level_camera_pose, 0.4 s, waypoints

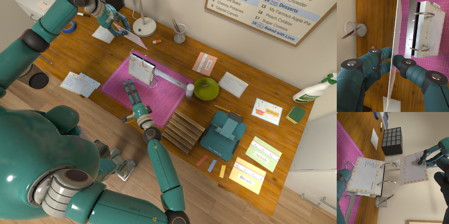R -180 664 336, -47 15 87, 4 -98 19, 120, tips 0 -69 145, 12 68 146, -12 68 147. L -210 591 627, 45 87 21, -47 43 -77, 0, tips 0 8 145, 12 -6 147, -12 -6 147. Base. Camera 948, -1 94 35, 100 1 0
R455666334453515587504402519120t500500500i500500500m500500500 L448648407545587521453543423000t500500500i500500500m500500500 B500500500

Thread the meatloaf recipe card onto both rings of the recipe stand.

R455666334453515587503402519120m500500501 L459652404538592510450530418000t500494497i500506498m500505498
